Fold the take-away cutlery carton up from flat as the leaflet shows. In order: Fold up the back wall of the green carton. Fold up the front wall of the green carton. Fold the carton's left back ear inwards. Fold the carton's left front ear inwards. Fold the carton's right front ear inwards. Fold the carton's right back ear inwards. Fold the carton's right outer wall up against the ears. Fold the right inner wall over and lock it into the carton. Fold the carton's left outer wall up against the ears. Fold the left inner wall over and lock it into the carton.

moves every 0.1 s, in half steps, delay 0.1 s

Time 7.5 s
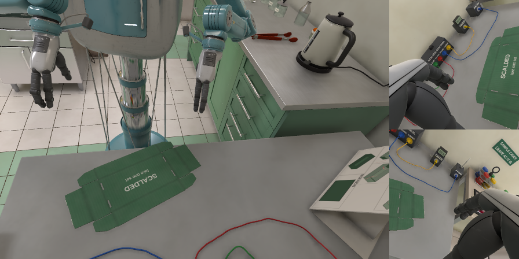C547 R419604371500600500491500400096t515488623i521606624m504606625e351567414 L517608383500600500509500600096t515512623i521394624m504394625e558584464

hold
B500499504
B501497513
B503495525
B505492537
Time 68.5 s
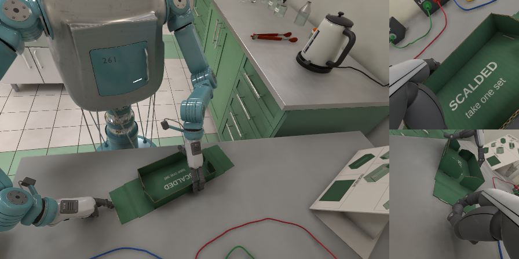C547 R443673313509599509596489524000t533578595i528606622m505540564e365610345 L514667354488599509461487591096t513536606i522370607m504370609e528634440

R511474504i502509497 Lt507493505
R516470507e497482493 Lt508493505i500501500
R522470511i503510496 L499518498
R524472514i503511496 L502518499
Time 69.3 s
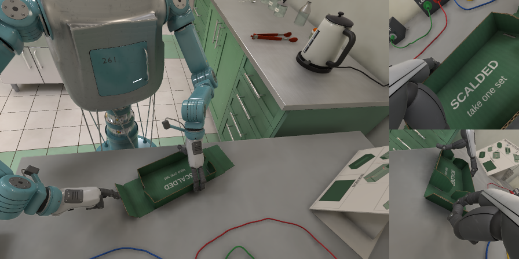C547 R448663316510599510596488524000t533578595i531615619m505540564e364606343 L515667354488599509461487591096t519537606i522371607m504370609e529634441

Ri500503499 Lt501491506
Ri499499501 L503512500t499491506
Ri499497502 Lt498491506
Ri498495503 Lt498491506i499501501
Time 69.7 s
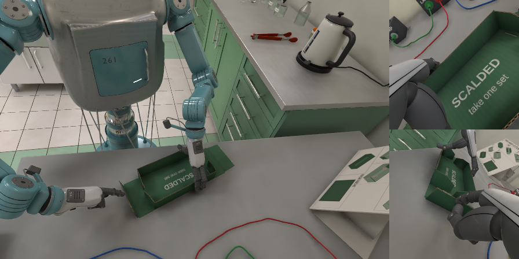C547 R448663316510599510596488524000t533578595i531620617m505540564e364606343 L515667355488599509461487591096t520537606i521370607m504370609e529634442

R491496495503502503500i498494503 L503510497492498496500t497491506
R477486488507506502500i498496502 L503506497487500493500t497491506
R468492482514510499500i499495502 L504504499487500493500t497491506
R465514482520512496500i500496501
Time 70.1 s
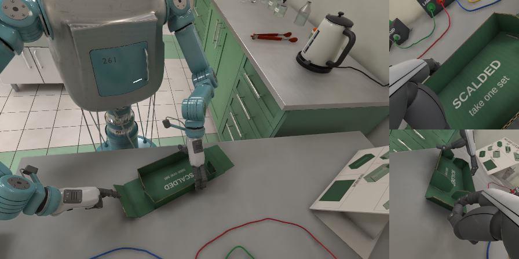C547 R445661315510599513597488521000t533578595i529614620m505540564e362606343 L515666354490599505460492591096t518536606i521370607m504370609e529635443

R470538485522512495500i500496501 Lt497493505
R478554492523512494500
R489556499522512492500
R497552505521510491500 Lt498494504
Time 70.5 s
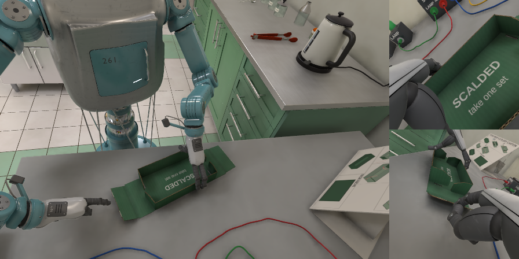C547 R440669313515595528598481510000t533578595i529610621m505540564e364611345 L515666354491600503460493591096t516535607i521370607m504370609e529635444

R509536511518508493500
R520520515513506494500 Li501501500
R534508519509504495500 Lt497495503
R543504527507504497500
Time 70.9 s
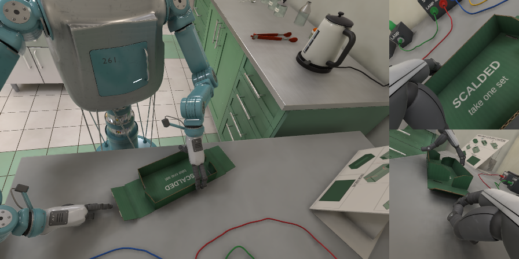C547 R442675316522590538597476502000t533578595i529610621m505540564e368616347 L515666354491600503460493591096t515535607i521370607m504370609e529635444

R543502527506504498500e507504499
R537502524
R527494514 Lt499495503i500501501
R518488509
